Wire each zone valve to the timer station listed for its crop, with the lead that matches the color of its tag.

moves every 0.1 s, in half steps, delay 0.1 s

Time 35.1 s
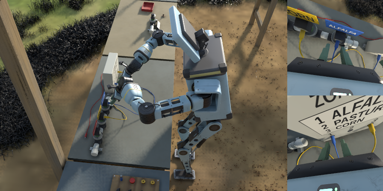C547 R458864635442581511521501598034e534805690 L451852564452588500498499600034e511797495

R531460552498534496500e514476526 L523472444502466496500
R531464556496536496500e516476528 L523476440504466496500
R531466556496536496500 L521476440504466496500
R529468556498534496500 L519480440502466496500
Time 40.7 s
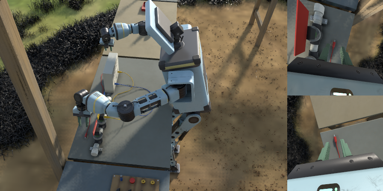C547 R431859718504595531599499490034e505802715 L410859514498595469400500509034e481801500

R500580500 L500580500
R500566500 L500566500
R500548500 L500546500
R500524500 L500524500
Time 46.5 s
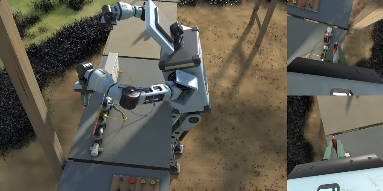C547 R440805718504592540600500490012e509771719 L421803513496592460400500509011e487766494

B468500500
B455500500
B446499499
B441499499
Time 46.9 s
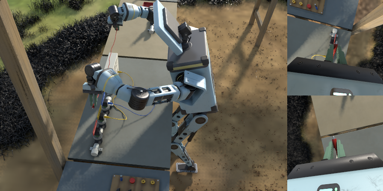C547 R455805717505592540600499490012e522771718 L436803512496592460400500509011e499766493

B441500500
B445500500
B453500500
B464500500
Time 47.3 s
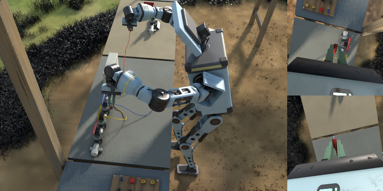C547 R482804715504592540599500490012e548771716 L462803509496592460400499509011e525766491

B477500500
hold
hold
hold
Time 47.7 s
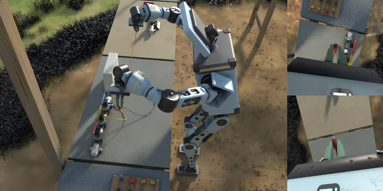C547 R490804714504592540600500490012e559771715 L471803509496592460400499509011e536766490

hold
hold
hold
hold
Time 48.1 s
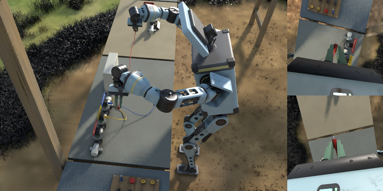C547 R489804714504592540599500490012e558771715 L470803509496592460400499509011e535766490

hold
hold
hold
hold
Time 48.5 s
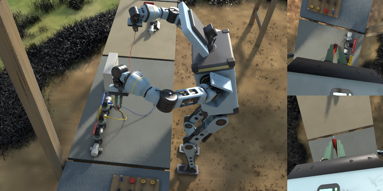C547 R489805714504592540599500490012e558771715 L469803509496592460400500509011e535766490

hold
hold
hold
hold
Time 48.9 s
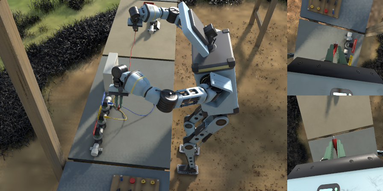C547 R489805714504592540599500490012e559771715 L470803509496592460400500509011e536766490

hold
hold
hold
hold
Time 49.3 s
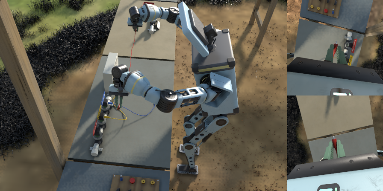C547 R489804714504592540599500490012e559771715 L470803509496592460400500509011e536766490

hold
hold
hold
hold
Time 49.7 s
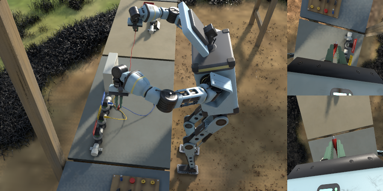C547 R489804714504592540599500490012e559771715 L470803509496592460400500509011e536766490

hold
hold
hold
R506522498e508502508 L506522500e504502492
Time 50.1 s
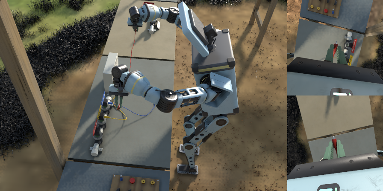C547 R489804714504592540599500490012e559771715 L470803509496592460400500509011e536766490

R512548498498500500500e516504516 L512548500502500500500e510504482
R518574498496500500500e522508522 L518572498e510520474
R522586496494500500500e522518524 L522586498504500500500e510532470
R524598494494500500500e524534526 L524600498506500498500
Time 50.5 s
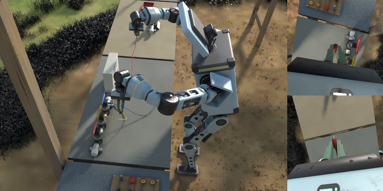C547 R492817714504592539599500490012e561772718 L473815509496592461400499509011e537768487

R524598494 L524598500
R524600496496500500500 L524598500504500498500
R526602496494500500500 L524600498504500498500
R524598496494500502500 L524598498504500500500
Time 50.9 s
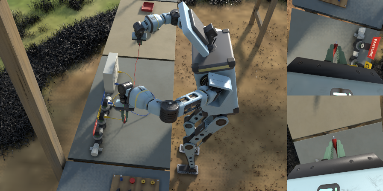C547 R497839713504593536599499490012e565781723 L478837509497593464400500509011e539777481

R522596494494500502500 L524598498504500500500
R524598494 L524600500506500500500
R522594496496500500500 L522594500
R518578496 L518578500504500500500
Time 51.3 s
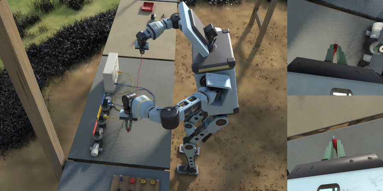C547 R502861712503594533599500490012e568790725 L483859508497594467400500508011e540786478

R514562498496500500500 L514560500
R510550498 L510548500
R508546498 L508546500
R506544498 L506546500502500500500
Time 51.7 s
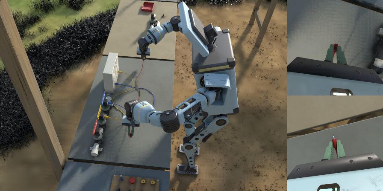C547 R505874712504595531599500490012e569796725 L486872508497595468400500509011e541793478

R504544498498500502500 L504546500
R502542498 L504542500
R500536500 L502536500
R500520500 L500522500
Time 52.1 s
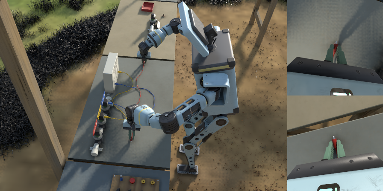C547 R506884711503595530599500490012e569800724 L487882508497595469400500508011e541798479

R502508502500500500513 L500506500500500500514
hold
R506508500
hold
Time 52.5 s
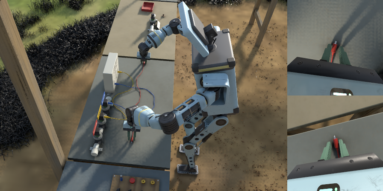C547 R505884711502595530599501490025e568801724 L487884508497595469400500508025e540799479

R506508500502500498509 L500498502500500500508
R506504502510500496500 L498496500490500500500
R508498502520500496500 L498492500478500502500
R506494502528500496500e472494480 L500490500472500504500
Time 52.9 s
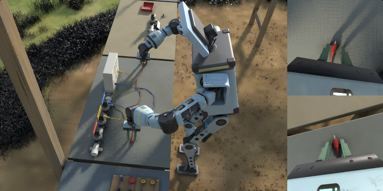C547 R505884711503593536599500490034e567801723 L487884508497593464400500508033e540799480

R502488504532500496500 L500490500470500504500
R500484502532500496500 L500490498470500502500
R500486500526500498500 L498490500474500502500
R500490500516500498500 L500496500484500502500
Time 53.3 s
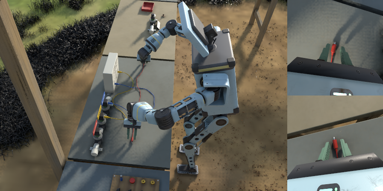C547 R506882712506583556599500490034e561801718 L487881508495583444400500509033e535799487

R500496500
hold
L500500500
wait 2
R502506498 L504506500500502500500e498496502
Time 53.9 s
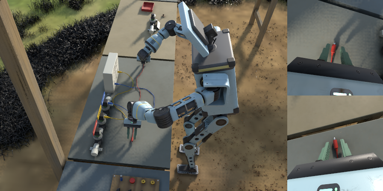C547 R506881712506580560599500490034e559801717 L487881508495580440400500508033e533800490

R502510496 L506514500
R502510498 L504514500500502500500
R500508500 L502512500
R500508500 L502510500
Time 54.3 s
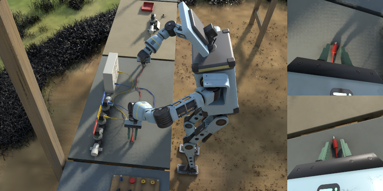C547 R506882711506580560599500490034e559802716 L488883508494580440400500510033e533800490

R500506500 L502508500
R500504500 L500504500
L500502500
hold
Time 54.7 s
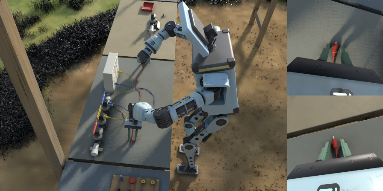C547 R506883711506580560599500490034e559802716 L488884508494580440400500510033e533801490

hold
L500504500
R500502500498500500466 L500506500500500500466
hold
R498502500500500502500
hold
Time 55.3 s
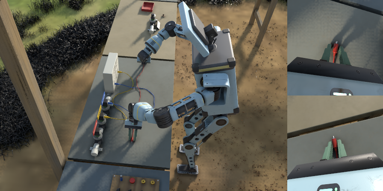C547 R506883711507580559599499490013e559802716 L488885508494580440400500510018e533801491

hold
hold
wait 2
R496482494500496500500 L498486506502506500500
R494462484500488500500 L498466512502512500500
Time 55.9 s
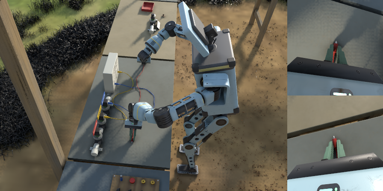C547 R506883711506580560600500490012e559802716 L488884508494580440401500510012e533801491

R488450472500478500500 L492448512500520502500
R484454460500472500500 L490448510498528500500
R480468452500468500500 L484458502500534500500
R476482448500464500500e486484490 L478470496500536500500
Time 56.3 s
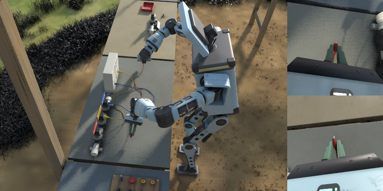C547 R503873704495580560600500508012e559798717 L486874511483580443404500528012e534795487

R474490446500462502500e484486486 L476476492500536500500
R474492446500462502500 L478478492500536502500
R474494446500464500500 L478478492500536502500
R474498446500464500500 L478482492500536500500e518480476
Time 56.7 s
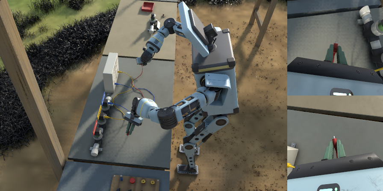C547 R497871692478580556593501536012e556795715 L481869509467580450415499553012e538791481

R472498446500462502500 L476482492500536500500
R474498446500462502500 L478484492500536500500
R476498444500462500500 L480484490500538502500
R476498444500464500500 L478484490500538502500
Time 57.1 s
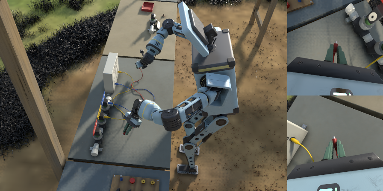C547 R492870680463579548579501561012e553795711 L476865507455580460434499575012e543787476

R474500444500464500500e484492482 L478484492500536500500
R474500444500462500500 L478484492500536500500
R474498444500462500500 L478484492500536502500
R474498446498464502500 L476484492500536502500e524488480
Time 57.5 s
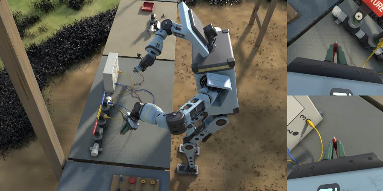C547 R486870668451580536559500581012e550793707 L471861505445580475457499590012e549786469

R472500446498464502500 L476486494500536500500
R470502446500462500500 L474486494500536500500
R466502446500462500500e484496480 L472490494500536500500
R462502450500464502500e484494478 L466490494500536500500
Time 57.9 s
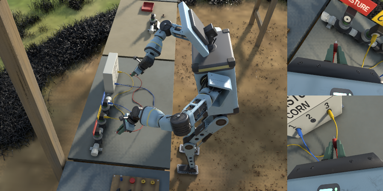C547 R479870656443579521534500594012e548793704 L466858504440579491484499599012e554784466

R452508462500468502500 L454496498500532500500e492506506
R440510474500474502500 L442500504500528502500
R444514488500482500500 L446512506498518500500
R452510500498490500500 L452510508498510500500
